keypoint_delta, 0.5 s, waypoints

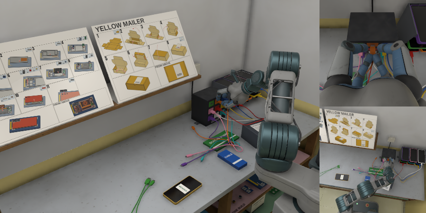R 310 714 1388, -46 68 57, 85 52 7, 22, tips 0 -30 158, 30 0 157, 0 11 156, -9 0 156. Base. Camera 854, -1 47 88, 100 1 0

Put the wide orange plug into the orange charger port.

R495500505513507503488492500t500500500i500500500m500483489r516500490 B500500500
